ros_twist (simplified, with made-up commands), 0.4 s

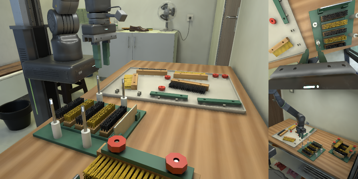R 402 -267 151, 0 0 -100, -21 -98 0, 30. Base. Camera 693 -799 301, -30 88 -38, 95 32 -1

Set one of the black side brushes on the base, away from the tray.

twist: {linear: {x: 0.044, y: 0.219, z: -0.027}, angular: {x: 0.01, y: 0.01, z: 0.20}}
gripper: {position: 0.066}
cmd_vel: {linear: {x: 0.000, y: 0.000}, angular: {z: 0.000}}
